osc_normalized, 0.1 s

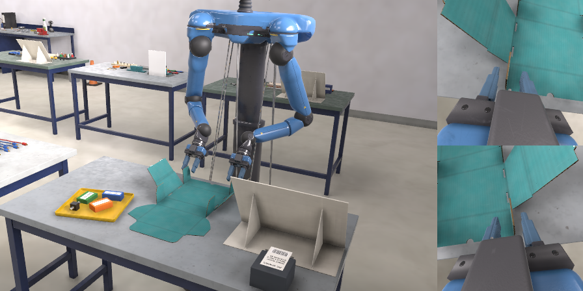R 345 -127 65, 71 0 -71, 0 -100 0, 44. L 343 118 64, 71 0 -71, 0 -100 0, 43. Base. Camera 2029 812 894, -85 -39 -34, -43 90 4

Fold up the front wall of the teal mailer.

[-0.002, 0.002, 0.001, -0.001, 0.006, 0.000, 0.93, -0.004, 0.002, -0.001, -0.001, 0.007, 0.000, 0.93, 0.000, 0.000, 0.000]
